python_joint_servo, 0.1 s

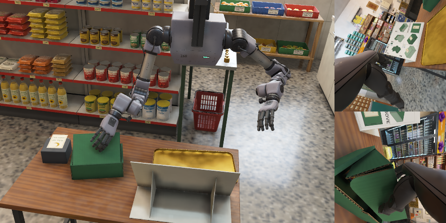R joints 11 13 101 -13 -63 -20, 561 -440 135, 18 -62 -76, 98 20 7, 81, tips 15 -1 124, 25 95 125, 5 94 125, -15 94 122, -38 93 108. L joints -19 54 133 26 -35 -5, 480 345 223, 61 14 -78, -64 66 -38, 96, tips 15 12 123, 26 -105 124, 5 -106 125, -16 -106 122, -40 -102 103. Torso joints 451. Base. Camera 1900 -87 1137, -86 -3 -52, -5 100 4
right.servo_j([0.199, 0.230, 1.763, -0.234, -1.106, -0.352])
right.gripper.move(0.081)
right.move_thumb(0.015, -0.001, 0.124)
right.move_index(0.025, 0.095, 0.125)
right.move_middle(0.005, 0.094, 0.125)
right.move_ring(-0.015, 0.094, 0.122)
right.move_little(-0.038, 0.093, 0.108)
left.servo_j([-0.323, 0.941, 2.318, 0.450, -0.613, -0.087])
left.gripper.move(0.096)
left.move_thumb(0.015, 0.012, 0.123)
left.move_index(0.026, -0.105, 0.124)
left.move_middle(0.005, -0.106, 0.125)
left.move_ring(-0.016, -0.106, 0.122)
left.move_little(-0.040, -0.102, 0.103)
torso.move(0.451)
base.move(0.000, 0.000, 0.000)

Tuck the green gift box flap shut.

right.servo_j([0.096, 0.252, 1.768, -0.274, -0.909, -0.208])
right.gripper.move(0.065)
right.move_thumb(0.017, 0.005, 0.125)
right.move_index(0.025, 0.094, 0.126)
right.move_middle(0.005, 0.095, 0.125)
right.move_little(-0.038, 0.092, 0.108)
left.servo_j([-0.321, 0.941, 2.317, 0.449, -0.613, -0.088])
